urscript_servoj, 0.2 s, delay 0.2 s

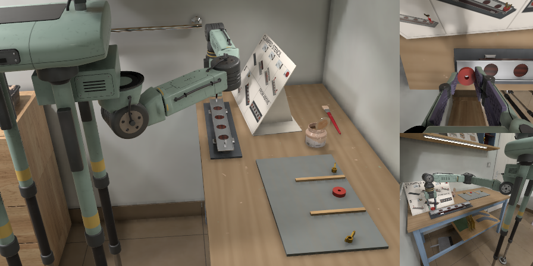R joints -21 95 -87 71 94 -94 -83, 575 519 83, 0 0 -100, -9 -100 0, 35. Torso joints 607. Base. Camera 307 -1112 809, 10 87 -49, 99 -14 -4
servoj([-0.3597, 1.6579, -1.5181, 1.2328, 1.6348, -1.6474, -1.4547])
rq_move(181)
set_torso([0.607])
set_base([0.000, 0.000, 0.0000])

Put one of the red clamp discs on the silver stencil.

servoj([-0.3584, 1.6434, -1.5238, 1.2378, 1.6235, -1.6370, -1.4519])
rq_move(199)
